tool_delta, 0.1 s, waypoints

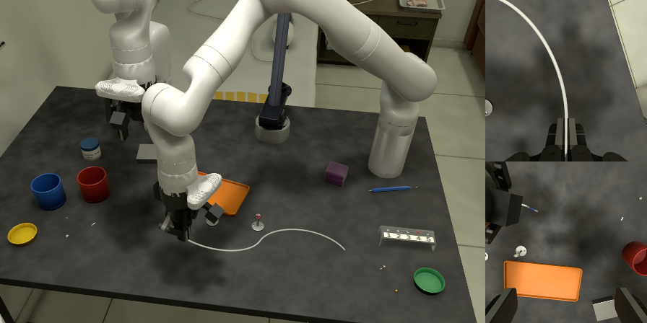R -195 623 793, 0 100 0, -96 0 27, 85. L -115 783 682, 0 100 0, -51 0 -86, 2. Camera 885, 1 65 76, 100 -1 0

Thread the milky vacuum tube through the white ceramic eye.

L481507495500500533498
